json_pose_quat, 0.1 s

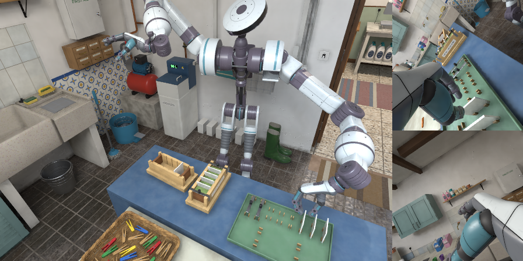R 472 -581 668, 68 -67 -30, -55 -73 39, 119, tips 21 -14 152, 30 130 154, 6 130 155. L 759 420 118, 36 -6 -93, 18 98 0, 18, tips 21 -38 153, 29 -77 155, 6 -77 154. Base. Camera 1494 212 1024, -76 -28 -58, -31 95 -5
{"right": {"position": [0.472, -0.581, 0.668], "rotation": [0.337, 0.792, -0.143, 0.489], "gripper": 0.119, "thumb": [0.021, -0.014, 0.152], "index": [0.030, 0.130, 0.154], "middle": [0.006, 0.130, 0.155]}, "left": {"position": [0.759, 0.420, 0.118], "rotation": [0.185, 0.090, 0.979, -0.015], "gripper": 0.018, "thumb": [0.021, -0.038, 0.153], "index": [0.029, -0.077, 0.155], "middle": [0.006, -0.077, 0.154]}, "base": [0.000, 0.000, 0.000]}

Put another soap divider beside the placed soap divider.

{"right": {"position": [0.473, -0.581, 0.668]}, "left": {"position": [0.759, 0.420, 0.116], "rotation": [0.184, 0.090, 0.979, -0.014], "thumb": [0.021, -0.039, 0.153], "index": [0.030, -0.075, 0.155]}}
